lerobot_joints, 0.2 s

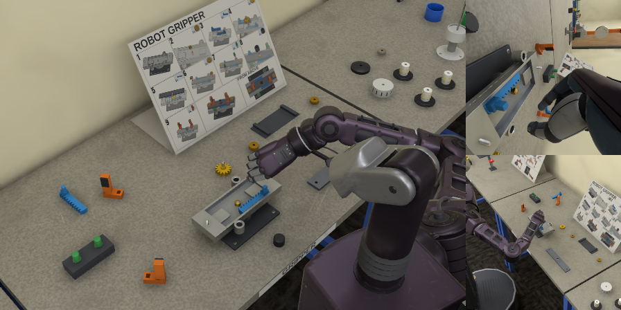R joints 60 54 -61 109 98 -49 -82, 505 -86 114, 61 26 -74, -36 93 3, 10, tips 13 23 105, 13 55 105, 5 37 62, -8 34 55, -18 33 50. Torso joints 644. Base. Camera -257 400 1046, 62 -35 -70, -49 -87 0
{"j1.pos": 60.0, "j2.pos": 54.0, "j3.pos": -60.6, "j4.pos": 109.3, "j5.pos": 97.7, "j6.pos": -48.8, "j7.pos": -82.2, "grip.pos": 13, "thumb_x.pos": 12.6, "thumb_y.pos": 23.2, "thumb_z.pos": 104.8, "index_x.pos": 12.8, "index_y.pos": 55.3, "index_z.pos": 105.3, "middle_x.pos": 4.9, "middle_y.pos": 36.5, "middle_z.pos": 62.5, "ring_x.pos": -8.4, "ring_y.pos": 34.1, "ring_z.pos": 55.2, "little_x.pos": -18.3, "little_y.pos": 33.1, "little_z.pos": 50.3, "t1.pos": 644.0, "forward.pos": 0.0, "left.pos": 0.0, "turn_left.pos": 0.0}

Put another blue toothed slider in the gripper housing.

{"j1.pos": 60.0, "j2.pos": 53.9, "j3.pos": -60.6, "j4.pos": 109.2, "j5.pos": 97.7, "j6.pos": -48.9, "j7.pos": -82.3, "grip.pos": 12, "thumb_x.pos": 12.6, "thumb_y.pos": 23.3, "thumb_z.pos": 104.8, "index_x.pos": 12.3, "index_y.pos": 55.6, "index_z.pos": 105.1, "middle_x.pos": 4.8, "middle_y.pos": 36.7, "middle_z.pos": 62.6, "ring_x.pos": -8.4, "ring_y.pos": 34.1, "ring_z.pos": 54.7, "little_x.pos": -18.0, "little_y.pos": 33.2, "little_z.pos": 49.9, "t1.pos": 644.0, "forward.pos": 9.1, "left.pos": -27.1, "turn_left.pos": 4.6}
